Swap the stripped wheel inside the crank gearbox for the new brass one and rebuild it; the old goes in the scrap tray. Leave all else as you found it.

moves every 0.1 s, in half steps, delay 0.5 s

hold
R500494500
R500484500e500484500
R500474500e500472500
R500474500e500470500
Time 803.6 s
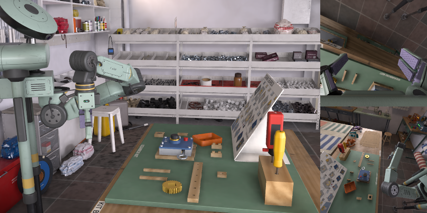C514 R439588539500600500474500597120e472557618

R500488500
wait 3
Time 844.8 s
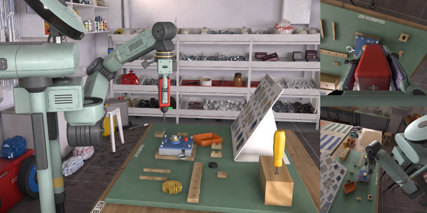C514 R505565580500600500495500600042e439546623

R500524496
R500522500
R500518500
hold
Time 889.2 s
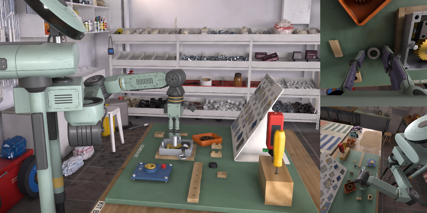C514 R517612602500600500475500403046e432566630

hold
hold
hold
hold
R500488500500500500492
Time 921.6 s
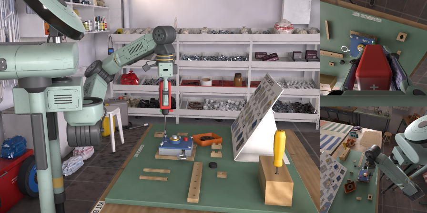C514 R506569585501600501494499600042e437550625

hold
hold
hold
R500514500
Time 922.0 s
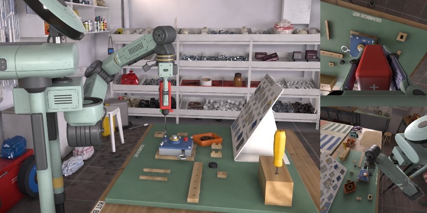C514 R506569585501600501494499600042e437550625

R500514500
R500514500
R500514500
R500514500
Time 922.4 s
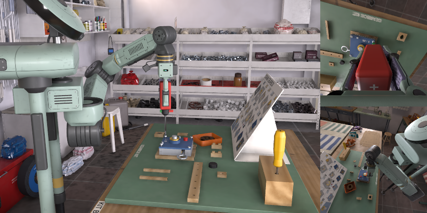C514 R506569585501600501494500600042e437550625

R500514500
R500514500
R500514500
R500514500
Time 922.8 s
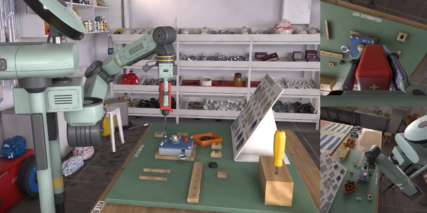C514 R506570585501600501494500600042e437550625

R500514500
R500514500
R500516500
hold
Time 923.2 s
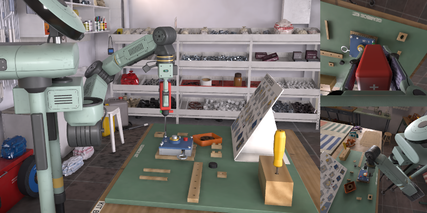C514 R506570585501600500494500600042e437550625

R500514500
hold
R500514500
hold
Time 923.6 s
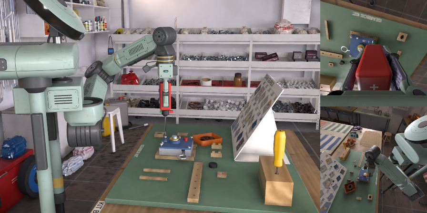C514 R506570585501600501494500600042e437550625

R500514500
hold
R500514500
hold
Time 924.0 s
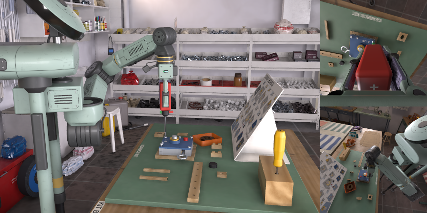C514 R506570585501600501494500600042e437551625

hold
hold
hold
hold
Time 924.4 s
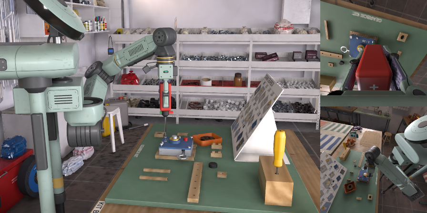C514 R506571585501600501494500600042e436551625

hold
R500516500
hold
hold
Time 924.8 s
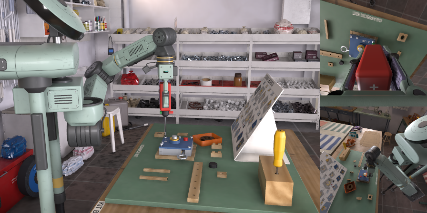C514 R506571585501600500493500600042e436551625

R500512500498500502500
R500506500500496502500
R500490500
R502472500
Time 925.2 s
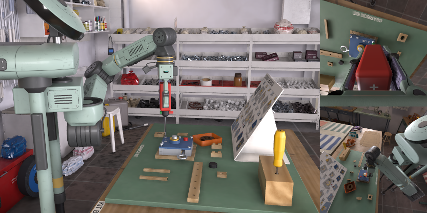C514 R506571585501600500493500600042e436551625

R512462498
R530470493
R560486491500502500500e552478487
R582496488500504500500e568480484
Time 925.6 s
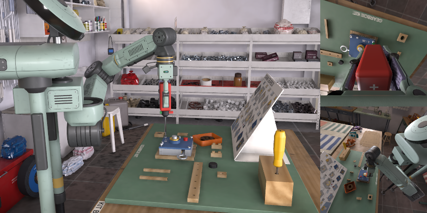C514 R506571585501600500492500600042e436550625

R590498486500504500500e576482480
R584500484e570486480
R566504489500502498500e554494485
R544510493e532502493
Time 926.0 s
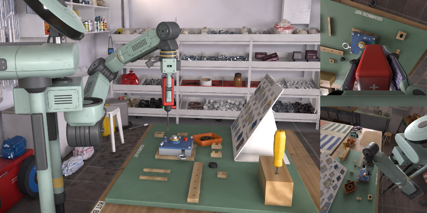C514 R510565584500600500491500600042e440547623

R522516498e514508500
R506522498e500510506
R500522500
R500518500
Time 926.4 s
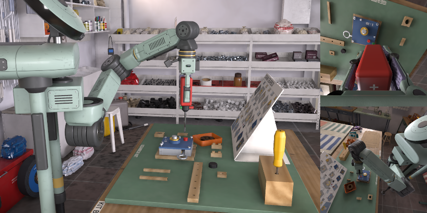C514 R528565581499600500494500600042e455543619

R500516500
R500516500
hold
hold
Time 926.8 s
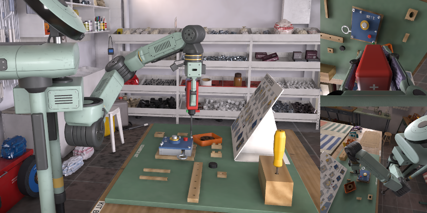C514 R532568581499600500494500600042e459544619

hold
hold
hold
hold
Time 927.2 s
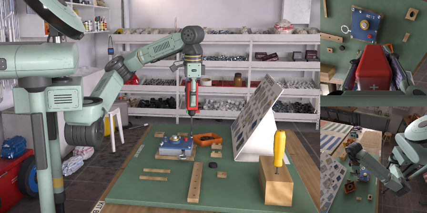C514 R532569581500600500494500600042e459545619

hold
R500514500
R500516500
hold
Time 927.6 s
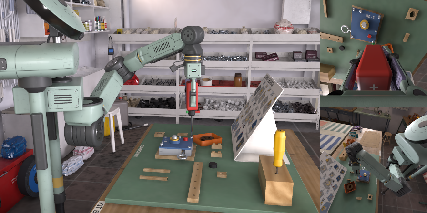C514 R532569580500600500494500600042e459545619

hold
hold
hold
R500516500
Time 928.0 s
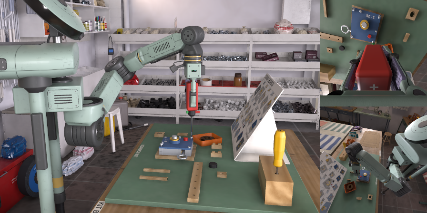C514 R532569580500600500494500600042e459545619

hold
hold
hold
hold
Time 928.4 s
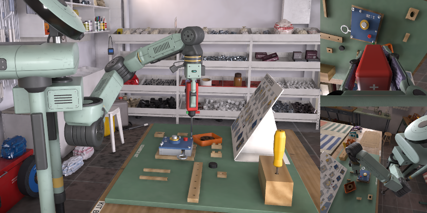C514 R532570580500600500494500600042e459545619

R500516500
hold
hold
hold
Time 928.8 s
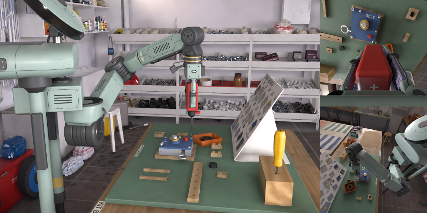C514 R532570580500600500494500600042e459545619

hold
R500516500
hold
hold
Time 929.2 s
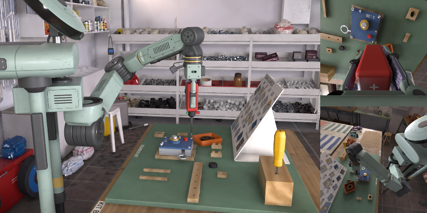C514 R532570580501600500494500600042e459545619

hold
hold
R500514500
hold
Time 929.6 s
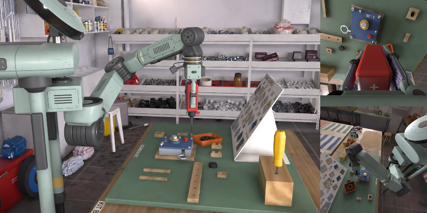C514 R532570580501600500494500600042e459545619

R500516500
hold
hold
hold
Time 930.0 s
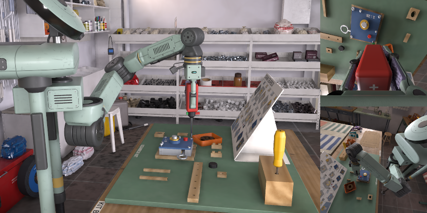C514 R532571580500600500494500600042e459546620

hold
hold
hold
R500514500500502502500
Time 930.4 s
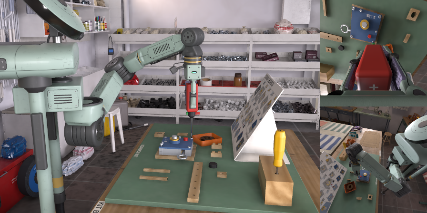C514 R532571581500600500492500600042e458546620

R500508500500498502500
R500490500
R500474498
R492464488
R481470474
R467484451500502500500
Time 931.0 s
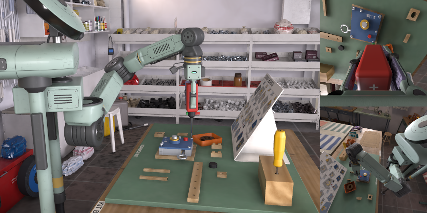C514 R532571580500600500492500600042e458546620

R450494429500504500500
R428498424500504500500e470484499
R413498434
R409498454498502502500e464506511
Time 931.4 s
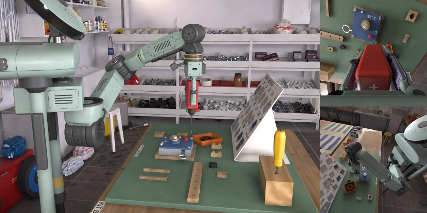C514 R531567580499600500491500600042e459544618

R419498472
R438504483
R456508491
R476516495
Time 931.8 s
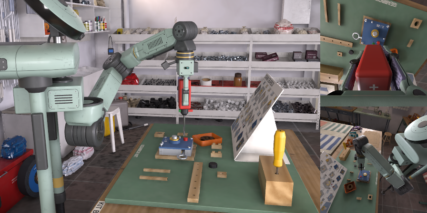C514 R522565567500600501493499600042e456540617

R492522498
R500522500
R502518500
R500512500
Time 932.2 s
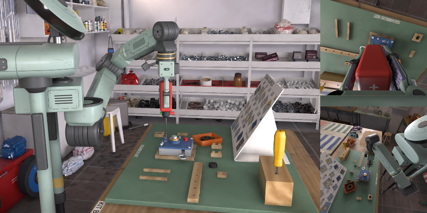C514 R505565560500600500494500600042e448542620

hold
hold
hold
hold
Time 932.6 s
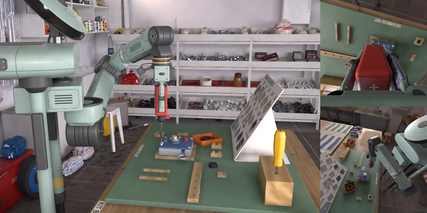C514 R502569560500600500494500600042e447544621

R500512500
hold
hold
R500512500
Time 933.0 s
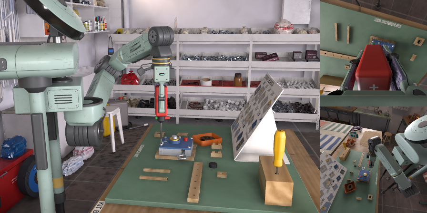C514 R502569560500600500494500600042e447544621

R500514500
hold
hold
hold
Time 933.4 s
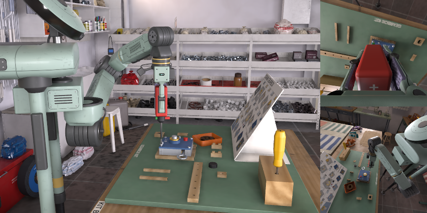C514 R502569560500600500494500600042e447544621

R500514500
hold
hold
hold
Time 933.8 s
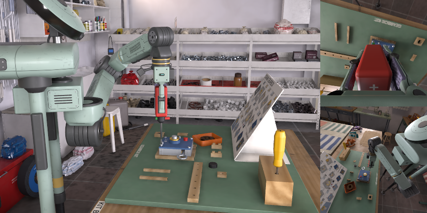C514 R502570560500600500494500600042e447544621

R500514500
hold
hold
R500514500
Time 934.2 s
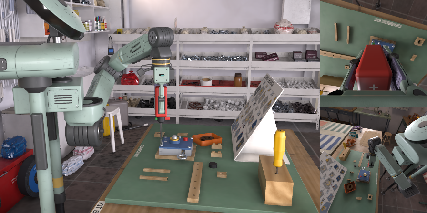C514 R502570560500600500494500600042e447545621

hold
hold
hold
R500514500
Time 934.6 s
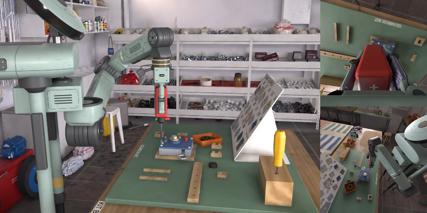C514 R502570560500600500494500600042e447545621

hold
hold
hold
R500514500
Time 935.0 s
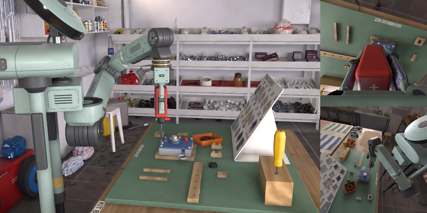C514 R502570560500600500494500600042e447545621

hold
hold
hold
hold
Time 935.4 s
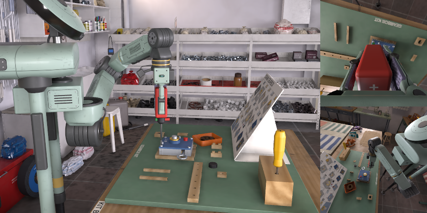C514 R502571560500600500494500600042e447545622

hold
hold
hold
R500516500
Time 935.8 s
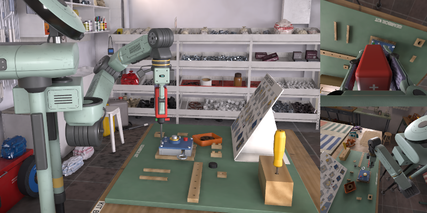C514 R502571560500600500492500600042e447545621

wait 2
R500512500500500502500
R500506500500498502500
R500488500
R502466498500496502500
R510452492500486500500e518478486
R524458479500472500500e532474481
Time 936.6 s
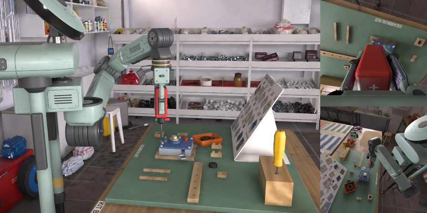C514 R502571560500600500493500600042e447545622

R545474463500448500500e551470473
R563488447500428500500e557458461
R579494434500408498500e579468454
R586492428500398498500e605488452
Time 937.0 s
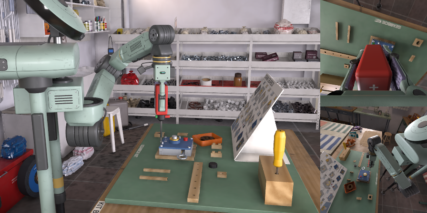C514 R502568560499600500491500600042e447543621

R592494426500396498500e613500447
R596494424500394498500e617506437
R596496426502396498500e606508432
R600496428500394498500e594504424
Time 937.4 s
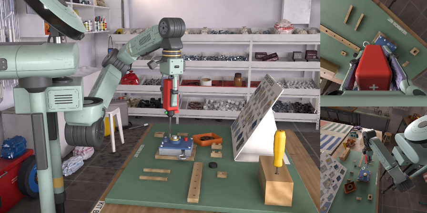C514 R512562551498600500451499587042e457537615

R602498432500398498500e580500420
R605498436500400498500e578508416
R607498436502400498500e570504408
R607500440502402498500e556496401
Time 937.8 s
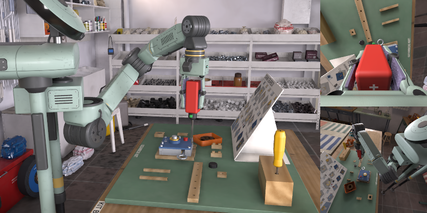C514 R531561536498600500405498532042e478535603

R607500440502404496500e550496393
R605500444500408496500e545504387
R595500448500416496500
R583498456502428498500
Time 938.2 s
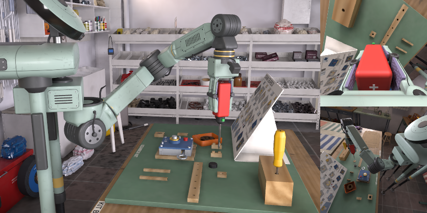C514 R552560522498600500408498461042e497536586

R565498469502450496500
R552500479500468496500
R532506491500486498500
R516512496
